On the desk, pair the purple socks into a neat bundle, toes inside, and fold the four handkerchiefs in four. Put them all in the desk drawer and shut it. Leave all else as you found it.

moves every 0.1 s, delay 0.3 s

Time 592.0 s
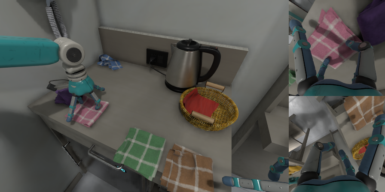C542 R560576270504594534510466593018t500485623i596500609m500516623r404500609e608476271 L443596346501600500409501541061t500537623i593500611m500463623r407500612e402517292 E513541

hold
hold
hold
L499499499
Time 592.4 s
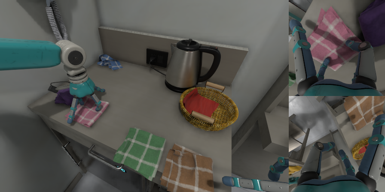C542 R560576270504594534510466593018t500485623i596500609m500516623r404500609e608476271 L444597346500600500409500541061t500537623i593500611m500463623r407500612e403518292 E513541

L499500499
L500501500
L500501500
L500501499
hold
L500501499
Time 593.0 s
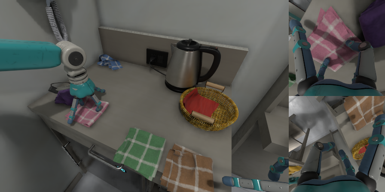C542 R560576270504594534510466593018t500485623i596500609m500516623r404500609e608476271 L444598346500600500409500541061t500537623i593500611m500463623r407500612e403518292 E513541

Lm500499501
Lt500501500
hold
L499502499
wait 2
L499501497
L499501495t500500501m500498501
L499501492
L499500489
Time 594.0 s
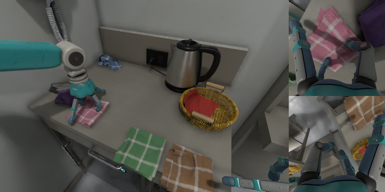C541 R563578272504594534511466593018t500485623i596500609m500516623r404500609e611477272 L447600349500600500409500541062t500538623i593500611m500463623r407500612e406520295 E513541

L498501487
L498501486
L499501485t500499500
L499501486
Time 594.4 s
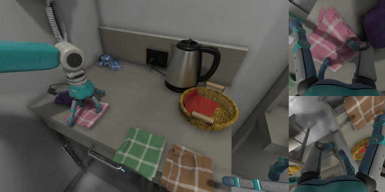C542 R560576270504594534510466593018t500485623i596500609m500516623r404500609e608476271 L444598344500600501409500541063t500538624i593500611m500462623r407500612e401519291 E513541

L499501486499500500500
L499501485t500500499
L499501486
L498500487
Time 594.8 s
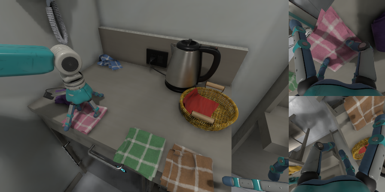C542 R560576270504594534510466593018t500485623i596500609m500516623r404500609e608476271 L443598338500600501409499541062t500538624i593500611m500462623r407500612e397519288 E513541

L499500489
L499501492
L499500495
L499500497m500499500
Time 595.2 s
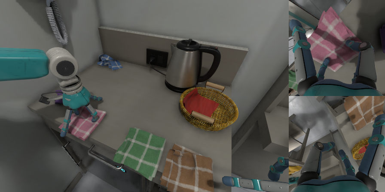C542 R560576270504594534510466593018t500485623i596500609m500516623r404500609e608476271 L443598333500600500409500541062t500538623i593500611m500462623r407500612e394520285 E513541

hold
Lt500500501
L500498499500500500500
L500493500
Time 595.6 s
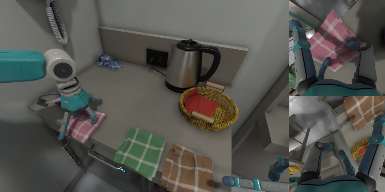C542 R560576270504594534510466593018t500485623i596500609m500516623r404500609e608476271 L443598331500600500409500541062t500538623i593500611m500462623r407500612e393520285 E513541

L500487500
L501482501501497499500m500501500
L502481502501494498500
L502483504502491496500
L502484505503488495500
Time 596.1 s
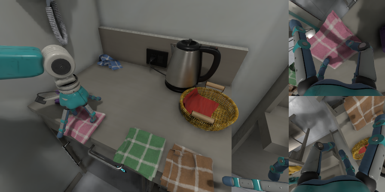C542 R560576270504594534510466593018t500485623i596500609m500516623r404500609e608476271 L443595331500600500408500540063t500538624i593500611m500461623r407500612e392519285 E513541

L502486505503486494500
L503487506503485494500
L503489505503485494500
L503491506504486494500
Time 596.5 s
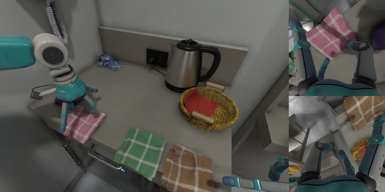C542 R560576270504594534510466593018t500485623i596500609m500516623r404500609e608476271 L444588333506600504403505526062t500538624i593500611m500462623r407500612e389517284 E513541

L504491507504486494500
L504492506503486494500
L504493506504486494500
L504494507504485494500
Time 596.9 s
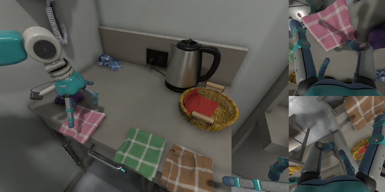C542 R560576270504594534510466593018t500485623i596500609m500516623r404500609e608476271 L446583336514598512401513504062t500538624i593500611m500462623r407500612e386518282 E513541

L504495507503485494500
L504496507503486493500
L504496507504486494500
L504496507504486494500
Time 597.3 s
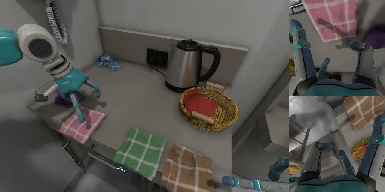C542 R560576270504594534510466593018t500485623i596500609m500516623r404500609e608476271 L448581340519596520404522483062t500538624i593500611m500462623r407500612e386520279 E513541

L504496508504486494500
L504497508503486494500
L505497509503485494500
L504497509504485494500
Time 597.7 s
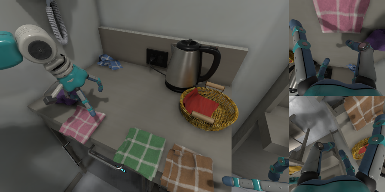C542 R560576270504594534510466593018t500485623i596500609m500516623r404500609e608476271 L449580344523593530413533464062t500538624i593500611m500462623r407500612e386523276 E513541

L504497509504486494500
L505497509504486494500
L504497510504486494500
L504498509503486494500
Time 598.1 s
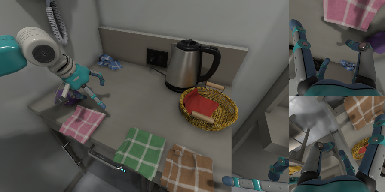C542 R560576270504594534510466593018t500485623i596500609m500516623r404500609e608476271 L451579348523589539424541449062t500538624i593500611m500462623r407500612e389527274 E513541

L504498510503485494500
L505497510504485494500
L505497511504486494500
L505498511504486494500
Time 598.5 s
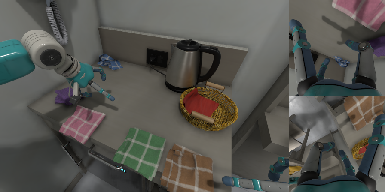C542 R560576270504594534510466593018t500485623i596500609m500516623r404500609e608476271 L453578352522585548441551437062t500538624i593500611m500462623r407500612e393531272 E513541

L505498511504486494500
L505498511503486494500
L504498511503486494500
L504498511503487495500
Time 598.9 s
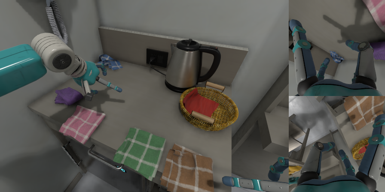C542 R560576270504594534510466593018t500485623i596500609m500516623r404500609e608476271 L455578358518580557461559429062t500538624i593500611m500462623r407500612e400535270 E513541

L504498509503490496500
L503498506503492497500
L501499503
hold
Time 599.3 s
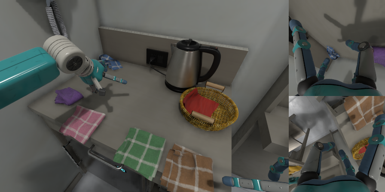C542 R560576270504594534510466593018t500485623i596500609m500516623r404500609e608476271 L457577363511576564484565426062t500538624i593500611m500462623r407500612e408538270 E513541

L500498500500500500500
L500499499
hold
L498499499
R499499500 L498499499500499500500 B500500498
R499499500500499500500 L498498499 B500500496
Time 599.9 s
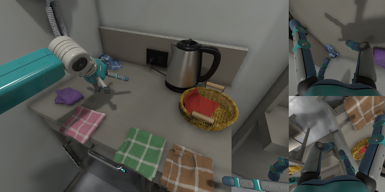C542 R560576270504594534510466593018t500485623i596500609m500516623r404500609e608476271 L458577365509574566489567426062t500538624i593500611m500462623r407500612e411539270 E513541

R499499500 L498498499 B500500494
R499499501 L497498498 B500500491
L496498497 B500500490
R498498501500499500500 L494498497500499500500 B500499489
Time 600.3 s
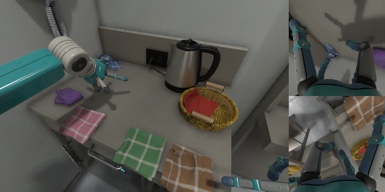C542 R560576270504594534509466594018t500485623i596500609m500516623r404500609e608476271 L457577365508574566490567426062t500538624i593500611m500462623r407500612e411539269 E513541

R497499503500498500500 L493499497500498500500 B500499487
R496499504500498500500 L491499497500498500500 B500498486
R496498504500498500500 L489499496500498500500 B500498485
R495498504500497500500 L487498495500497500500 B500497484
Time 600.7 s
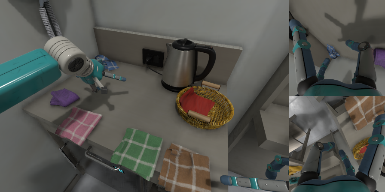C541 R562578273504594534509466594018t500485623i596500609m500516623r404500609e610477272 L459579367508574566490567426062t500538624i593500611m500462623r407500612e412541271 E513541

R495499504500497500500 L486498495500497500500 B500496483
R495499505501497500500 L485499494500497500500 B500496482
R494499506501497500500 L485499493500497500500 B500495481
R494499507500497500500 L484498493501496500500 B500494480
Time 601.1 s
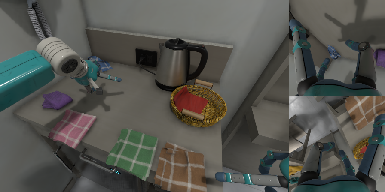C541 R561578275502594534506466594018t500485623i596500609m500516623r404500609e608476274 L454579365506575566493567426062t500538624i593500611m500462623r407500612e410541269 E513541

R493499507500496500500 L482498492500496500500 B499493479
R493498507500496500500 L481499492500496500500 B499493479
R492498506500496500500 L481499491500496500500 B499492477
R492499506500496500500 L482498491500496500500 B499491477
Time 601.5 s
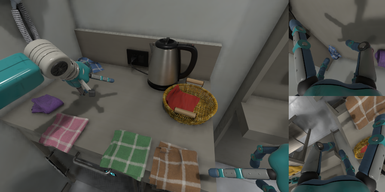C541 R557575274501594534501466594018t500485623i596500609m500516623r404500609e605472271 L445576358502574567497567426062t500538624i593500611m500462623r407500612e405540260 E513541

R492499507500496500500 L481498490500496500500 B500490476
R492499508500495500500 L480499489500496500500e487499488 B500489476
R491499508500495500500 L478499489500495500500 B499488478
R489498508500495500500 L477499488500495500500 B499488475
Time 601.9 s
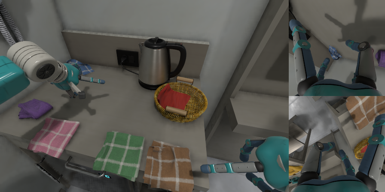C541 R553575277499594534495466594018t500485623i596500609m500516623r404500609e601471273 L437576354498575567501567425062t500538624i593500611m500462623r407500612e401540256 E513541

R490498506500496500500 L479498487501495500500 B499487473
R490499506500496500500 L481499487500495500500 B499486475
R490499507501495500500 L480499487500495500500 B500485474
R490499507500495500500 L480498486500496500500 B500484474
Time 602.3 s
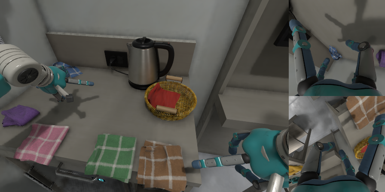C541 R545576283497594534490466593018t500485623i596500609m500516623r404500609e594471276 L424578353495574567506567426062t500538624i593500611m500462623r407500612e391541254 E513541

R490499507500495500500 L480499486500496500500 B500483477
R489498506500495500500 L479499485500495500500 B501482475
R489498504500495500500 L480498485500495500500 B501481475
R490499506500496500500 L482499486500495500500 B501480479
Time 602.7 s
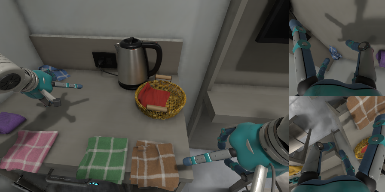C541 R547570284494594534482466592018t500485623i596500609m500516623r404500609e596463277 L421571344489574566512567426062t500538624i593500611m500462623r407500612e395534243 E513541

R489499506500496500500 L481499485500495500500 B502480477
R490498504500496500500 L483498485500496500500 B502479478
R490499505500496500500 L484499485500496500500 B502478481
R489499504500496500500 L484499485500496500500 B503478479
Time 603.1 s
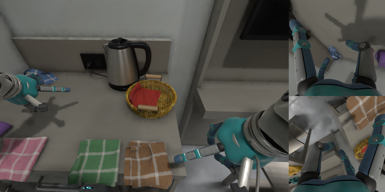C541 R539572288492594533475466591018t500485623i596500609m500516623r404500609e588465279 L409573339484574565517567428062t500538624i593500611m500462623r407500612e388536237 E513541

R491498503501496500500 L486498487500497500500 B503477480
R492499503500496501500 L487498488500496500500 B503476484
R491499502500497501500 L487499487501496500500 B504476482
R493498502500497500500 L489499488501497500500e495496489 B505475483
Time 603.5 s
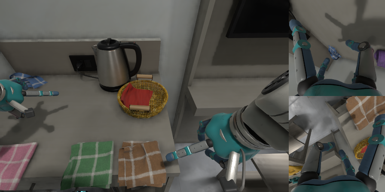C541 R534572290490594532469466589018t500485623i596500609m500516623r404500609e584464281 L401573332480575564522567429062t500538624i593500611m500462623r407500612e385535230 E513541

R493498503500497500500 L489499489500497500500 B505474489
R492499503500497500500 L488499488500497500500 B504474492
R492499502500497500500 L489499486500497500500 B504474492
R494498500501497500500 L492498489500498500500 B504474490
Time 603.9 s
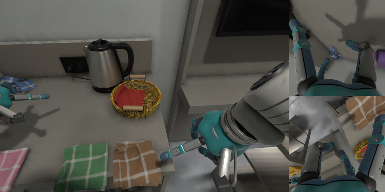C541 R532574293487594532465466587018t500485623i596500609m500516623r404500609e582465283 L397575329477574563525567430062t500538624i593500611m500462623r407500612e384535227 E513541

R497499501 L495498494 B504473494
R497499501500499500500 L495499495500498500500 B504473495
R497498499 L496499494 B504473496
R497498499500499500500 L497499494500499500500
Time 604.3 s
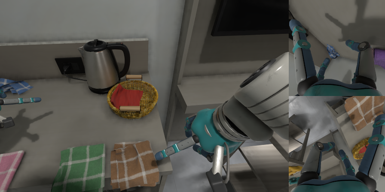C541 R529574295486594532461465585018t500485623i596500609m500516623r404500609e580465283 L392575324475574562528567431062t500538624i593500611m500462623r407500612e383534222 E513541

R498499500 L497499496
R499499501500499500500 L498499498
hold
L500498499500499500500
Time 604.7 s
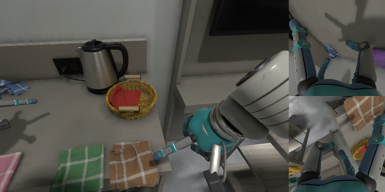C541 R527574295485594531460466585018t500485623i596500609m500516623r404500609e579465283 L390575322473574561530567432062t500538624i593500611m500462623r407500612e383533220 E513541

hold
hold
R499499500
hold
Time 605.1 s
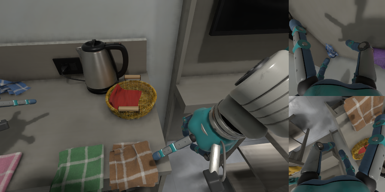C541 R527574295485594531460466585018t500485623i596500609m500516623r404500609e578465283 L390575322473574561530567432062t500538624i593500611m500462623r407500612e382533219 E513541

L499499499
L500499499 B500500500
R500498499 L500498500
Re501500500 Le498505501
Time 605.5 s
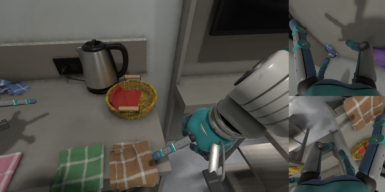C541 R527574295485594531460466585018t500485623i596500609m500516623r404500609e578465283 L390575322473574561530567432062t500538624i593500611m500462623r407500612e383533219 E513541

R497498501500499500500e498500500 L497498497500499500500e496509498
Re498500500 L497499497e495512498
Re500500499 L498498497e495512500
R500498497e501501499 L500498498e496512503
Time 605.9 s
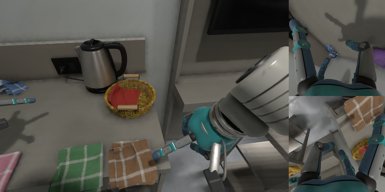C541 R527573295485594531459465585018t500485623i596500609m500516623r404500609e578464284 L389574322473574561530567432062t500538624i593500611m500462623r407500612e382533220 E513541

R501499498e502501499 L502499502e497511505
Re502501499 Le498508504
R501499500 L501499502500501500500
R501498499500501500500 L501498500
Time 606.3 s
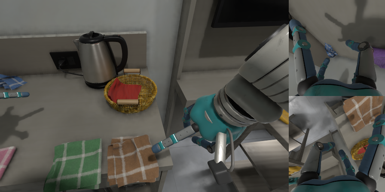C541 R528566294485594531459466584018t500485623i596500609m500516623r404500609e580457283 L391567319472574561531567432062t500538624i593500611m500462623r407500612e382532218 E513541

hold
R500500499
L500500500
E503500
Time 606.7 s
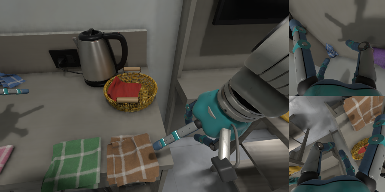C541 R528566293485594531460466585018t500485623i596500609m500516623r404500609e580457280 L391567319473574561530567432062t500538624i593500611m500462623r407500612e381534218 E513541

E522498
E552495
E584492
E605490
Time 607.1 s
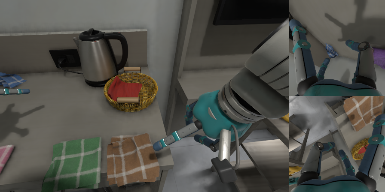C541 R529566292485594531460466585018t500485623i596500609m500516623r404500609e580458280 L392567319473574561530567432062t500538624i593500611m500462623r407500612e381534218 E513541

E608489
E591491
E559494
hold
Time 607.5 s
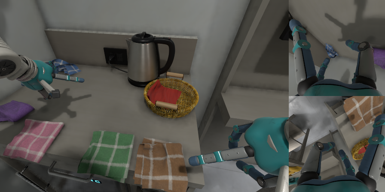C540 R546565283495594534486466593018t500485623i596500609m500516623r404500609e592456257 L423566349492574566509567426062t500538624i593500611m500462623r407500612e383532255 E533539

hold
hold
hold
hold
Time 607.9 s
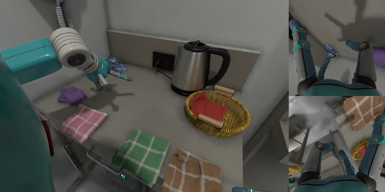C538 R561567269506594534517466592018t500485623i596500609m500516623r404500609e596458229 L465568371514574565485567427062t500538624i593500611m500462623r407500612e398534294 E548538

hold
L501499507
L502499516501500500500
L503499524
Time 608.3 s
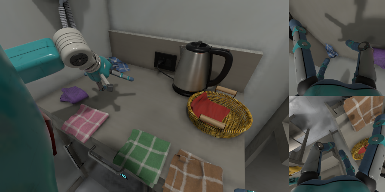C538 R562567268506594534518466592018t500485623i596500609m500516623r404500609e596458228 L467568371514574565484567427062t500538624i593500611m500462623r407500612e399534296 E549538

L504499529501500500500
L505500534502500500500
L506500537502500499500
L506500537502500499500
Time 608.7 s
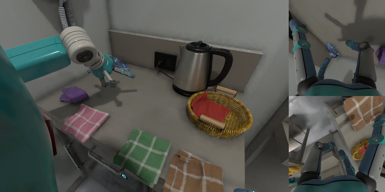C538 R562567268506594534518466592018t500485623i596500609m500516623r404500609e596458228 L468568379514574566484567428062t500538624i593500611m500462623r407500612e401534300 E549538

L506501537502500500500
L507502537502501500500
L507502536502501500500
L507502536502500500500
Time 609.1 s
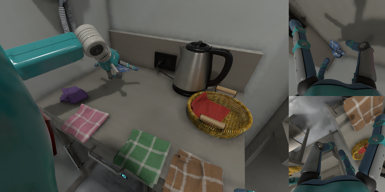C538 R562567268506594534518466592018t500485623i596500609m500516623r404500609e596458228 L471569395515572568485570430062t500538624i593500611m500462623r407500612e408534310 E549538

L507502536502500499500
L507504535
L507507535
L507509532
